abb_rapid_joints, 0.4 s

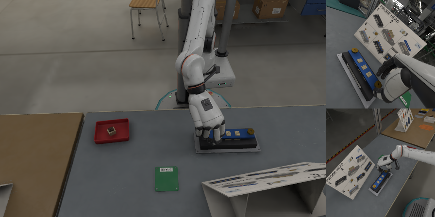R joints 19 9 106 24 48 -76, 632 -85 87, -1 1 -100, 93 37 0, 41, tips 21 34 177, 34 97 178, 10 97 178, -14 57 94, -30 56 84. Torso joints 358. Base. Camera 1148 -279 840, -66 2 -75, 7 100 -4
MoveAbsJ [18.9,9.5,106.2,24.4,48.2,-76.4], vmax, fine, tool0;
g_MoveTo 41.3;
Set_thumb [21.1,34.4,176.8];
Set_index [34.2,97.1,178.3];
Set_middle [9.5,96.9,177.9];
Set_ring [-13.8,57.0,93.9];
Set_little [-30.0,55.6,83.6];
Set_torso [358.1];
Set_base [0.0,0.0,0.0];

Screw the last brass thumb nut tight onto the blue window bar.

MoveAbsJ [15.4,11.5,103.5,23.0,46.5,-71.5], vmax, fine, tool0;
g_MoveTo 38.2;
Set_thumb [21.6,37.9,176.2];
Set_index [34.1,97.2,178.3];
Set_middle [9.5,97.0,177.8];
Set_ring [-13.8,57.1,94.0];
Set_little [-29.6,55.7,84.5];
Set_base [0.1,0.0,0.0];
